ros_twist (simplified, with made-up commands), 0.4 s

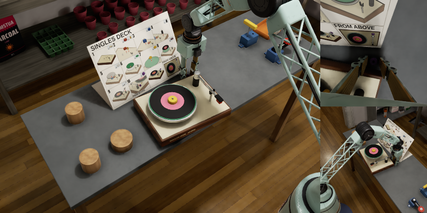R 896 -30 27, 0 0 -100, -3 -100 0, 47. Camera 0 806 1207, 52 -38 -76, -58 -81 1

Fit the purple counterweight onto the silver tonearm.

twist: {linear: {x: 0.000, y: 0.000, z: -0.001}, angular: {x: 0.00, y: 0.00, z: 0.00}}
gripper: {position: 0.024}
